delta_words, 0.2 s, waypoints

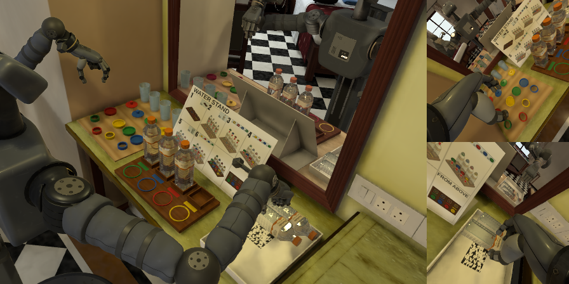R 239 841 765, -1 100 0, 72 1 69, 24, tips 15 20 124, 15 74 126, 6 43 74, -10 40 66, -21 39 60. L -394 688 1211, 0 100 0, -94 0 -33, 53, tips 15 -13 124, 24 -80 125, 6 -81 125, -10 -40 66, -22 -39 60. Base. Camera 966, 5 62 79, 100 -7 0

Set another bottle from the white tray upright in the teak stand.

R right 43 down 18 near 27 tipaway 0 open 1t500500500i500500500m500500501r500500500l500500500 L right 0 close 1t500500500i500500500m500500500r500500499l500500500 B500500500
